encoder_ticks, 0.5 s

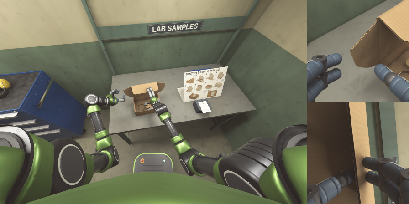R joints -26 1 94 -2 -38 2, 640 41 213, 91 41 11, -11 -4 99, 6, tips 0 -7 142, 12 14 145, -12 17 146. L joints 24 3 110 58 -102 27, 587 261 232, 82 -27 -51, -45 -85 -27, 44, tips 0 31 146, 12 -30 146, -12 -30 147. Torso joints 700. Base. Head 0 58. Camera 102 2 891, 53 0 -85, 0 -100 0
1757,2055,3121,2025,1613,2074,6,0,-7,142,12,14,145,-12,17,146,2324,2082,3295,2705,883,2358,44,0,31,146,12,-30,146,-12,-30,147,700,0,0,2048,2047,2708

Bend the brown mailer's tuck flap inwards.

1788,1991,3370,2085,1264,2050,48,0,-31,145,12,31,146,-12,34,146,2324,2082,3294,2705,883,2358,44,0,31,146,12,-29,147,-12,-30,146,700,0,0,2048,2048,2708
